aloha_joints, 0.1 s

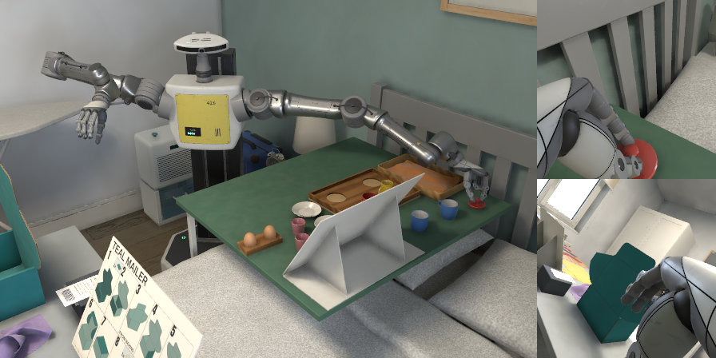R joints 144 109 -117 144 -128 61 -102, 497 -302 262, 58 -1 -81, 81 -2 58, 69, tips 12 8 134, 25 94 136, 7 93 135, -11 94 131. L joints 45 91 -85 37 97 -29 79, 421 1048 35, 42 12 -90, 15 -99 -6, 5, tips 16 -35 134, 17 -64 136, 7 -48 71, -11 -45 62. Torso joints 554. Base. Camera 2108 469 978, -88 -9 -47, -10 100 -1
[0.790, 1.587, -1.488, 0.649, 1.700, -0.503, 1.371, 0.05, 0.016, -0.035, 0.134, 0.017, -0.064, 0.136, 0.007, -0.048, 0.071, -0.011, -0.045, 0.062, 2.511, 1.897, -2.049, 2.512, -2.237, 1.061, -1.778, 0.67, 0.012, 0.008, 0.134, 0.025, 0.094, 0.136, 0.007, 0.093, 0.135, -0.011, 0.094, 0.131, 0.554, 0.000, 0.000, 0.000]

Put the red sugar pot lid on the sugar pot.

[0.808, 1.628, -1.495, 0.707, 1.666, -0.513, 1.407, 0.00, 0.017, -0.045, 0.131, 0.018, -0.055, 0.133, 0.007, -0.048, 0.068, -0.010, -0.045, 0.061, 2.512, 1.899, -2.049, 2.512, -2.237, 1.061, -1.779, 0.67, 0.012, 0.009, 0.134, 0.025, 0.094, 0.136, 0.007, 0.094, 0.136, -0.011, 0.094, 0.131, 0.554, 0.000, 0.000, 0.000]
